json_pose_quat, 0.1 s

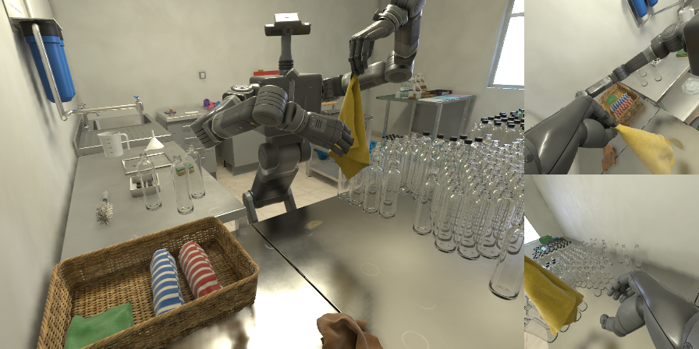R 534 -166 397, -45 63 -63, 81 59 0, 36, tips 15 22 124, 21 72 125, 4 73 125, -13 72 122, -27 74 109. L 435 -13 565, -2 -15 -99, 20 97 -15, 0, tips 13 -46 123, 21 -52 126, 2 -50 126, -12 -47 122, -28 -49 109. Base. Camera 1111 -641 604, -84 38 -38, 43 90 -4
{"right": {"position": [0.534, -0.166, 0.397], "rotation": [0.381, -0.409, -0.805, -0.196], "gripper": 0.036, "thumb": [0.015, 0.022, 0.124], "index": [0.021, 0.072, 0.125], "middle": [0.004, 0.073, 0.125], "ring": [-0.013, 0.072, 0.122], "little": [-0.027, 0.074, 0.109]}, "left": {"position": [0.435, -0.013, 0.565], "rotation": [0.005, -0.099, -0.992, 0.076], "gripper": 0.000, "thumb": [0.013, -0.046, 0.123], "index": [0.021, -0.052, 0.126], "middle": [0.002, -0.050, 0.126], "ring": [-0.012, -0.047, 0.122], "little": [-0.028, -0.049, 0.109]}, "base": [0.000, 0.000, 0.000]}

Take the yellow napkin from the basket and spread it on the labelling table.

{"right": {"position": [0.532, -0.162, 0.397], "rotation": [0.390, -0.391, -0.812, -0.189], "thumb": [0.015, 0.021, 0.124], "little": [-0.027, 0.075, 0.109]}, "left": {"position": [0.430, -0.012, 0.564], "rotation": [0.003, -0.177, -0.980, 0.095], "thumb": [0.019, -0.073, 0.108], "index": [0.019, -0.031, 0.117], "middle": [0.005, -0.040, 0.121], "little": [-0.027, -0.049, 0.109]}}
